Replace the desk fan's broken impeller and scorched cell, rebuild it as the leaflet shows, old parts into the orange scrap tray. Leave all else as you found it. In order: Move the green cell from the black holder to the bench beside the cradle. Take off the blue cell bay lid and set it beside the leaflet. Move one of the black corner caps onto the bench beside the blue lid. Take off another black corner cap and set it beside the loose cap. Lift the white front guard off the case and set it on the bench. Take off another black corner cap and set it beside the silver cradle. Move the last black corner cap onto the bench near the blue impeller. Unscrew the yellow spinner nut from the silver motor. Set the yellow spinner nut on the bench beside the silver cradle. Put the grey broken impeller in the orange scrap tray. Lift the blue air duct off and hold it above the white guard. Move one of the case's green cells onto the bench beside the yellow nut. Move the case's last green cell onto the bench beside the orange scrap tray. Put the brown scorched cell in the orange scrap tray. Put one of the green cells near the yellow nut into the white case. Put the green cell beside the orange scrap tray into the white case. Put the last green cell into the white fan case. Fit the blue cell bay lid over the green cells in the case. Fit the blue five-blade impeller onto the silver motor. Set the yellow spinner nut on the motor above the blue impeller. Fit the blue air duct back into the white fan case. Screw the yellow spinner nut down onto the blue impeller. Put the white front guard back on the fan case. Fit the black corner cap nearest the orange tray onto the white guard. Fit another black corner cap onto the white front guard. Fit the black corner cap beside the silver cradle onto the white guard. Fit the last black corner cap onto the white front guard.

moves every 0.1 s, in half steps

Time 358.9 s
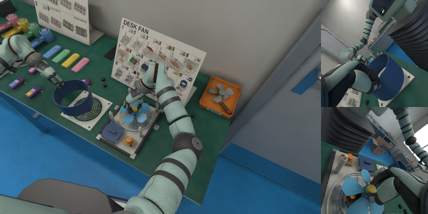C556 R481663356501600501405501469018t513524604i518554605m504554604e528631297 L398655378526596487415529544000t512467604i518459605m504457605e342620329

R500500500500608502500
R502498500502602502500t500512497i499494498m500495498
R502498498502564502500t500504499i500498499m500498499
R502498498502522502500t500499500i500501500m500501500
Rt501499500i500501500
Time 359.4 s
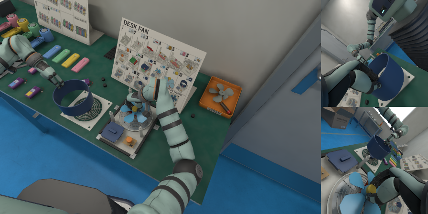C556 R481663356500600500411500546019t512523604i518554604m504555605e529644285 L398655378526596487415529544000t512467604i518459605m504457605e342620329

Rt501498500i500502500m500501500
Rt500498500i500502500m500502500
R500498498t500495500i500505500m500505500
Ri500505500
hold
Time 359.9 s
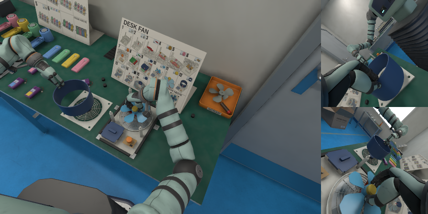C556 R481663357500600501411500546030t512518604i519561605m504561605e529645285 L398655378525596487415529544000t512467604i518459605m504457605e342620329

hold
R500496498500494500500m499501500
R500498498500456500500i499500500
R500498498500414498500
R500496498500396500500
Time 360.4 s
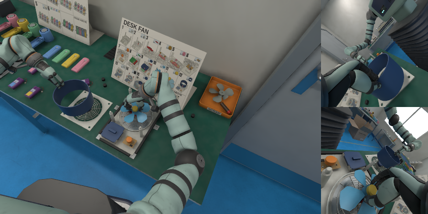C556 R481664357501600501400501503032t512517604i518562605m503562605e530638290 L398655378525596487415528544000t512467604i518459605m504457605e342620329

R500496498500394500500
R500496498500394500500e457414573
R500494498500394500500
R500494498500394498500
R500494498500394498500
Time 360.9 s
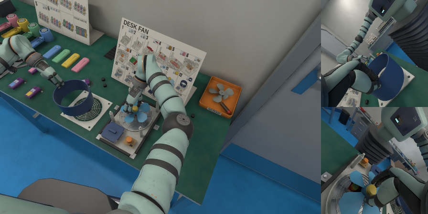C556 R481664357499600500444500417032t512517604i518561605m503562605e519615309 L398655378525596487415528544000t512467604i518459605m504457605e342620329

R500494498502394498500
R499496496502394498500
R499498494500392498500
R501498494501392496500
R501498494501392496500e477468507
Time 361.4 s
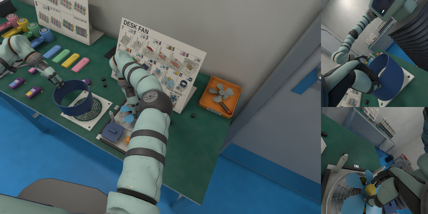C556 R481663357500600501541501409032t512517604i518561605m503562605e503599316 L398655378526596487415529544000t512467604i518459605m504457605e342620329

R501498496500392498500
R501498496500394500500
R503496496500394500500
R501498496500394498500e527472492
R501498496500394498500
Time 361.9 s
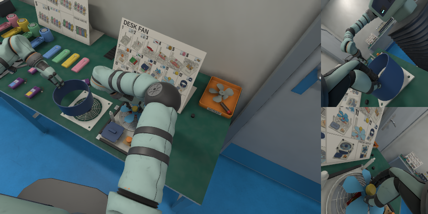C556 R481663357501600500599500488032t512517604i518561605m503562605e507590315 L398655378526596487415529544000t512467604i518459605m504457605e342620329

R501498496500396500500
R500496498500396500500
R502496498500396500500e564486475
R502496498500394502500
R503498496500394502500
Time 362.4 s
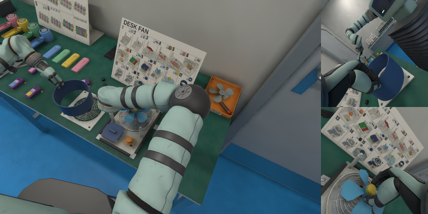C556 R481663357501600500562499578032t512517604i518561605m503562605e522583309 L398655378526596487415529544000t512467604i518459605m504457605e342620329

R503498496500396500500
R502498498500396500500
R502498498500396502500
R502498498498394502500
R502496498498402502500
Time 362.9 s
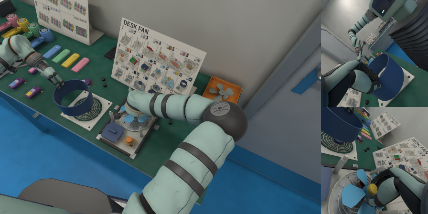C556 R481664356502600500466501594032t512517604i518561605m503562605e539582297 L398655378525596487415529544000t512467604i518459605m504457605e342620329

R504492503501442504500
R505490505501482504500
hold
hold
hold
Rt500505500i500497500m500496500
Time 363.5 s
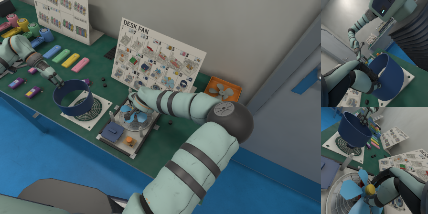C556 R481663357500600500451500587032t512517604i518561605m503562605e540579295 L398655378525596487415529544000t512467604i518459605m504457605e342620329

hold
R500496498t500505500i500497501m500496501
Rt500504500i500497500m500496500
Rt500504500i500497500m500495500
Rt500499500i500495500m500495500
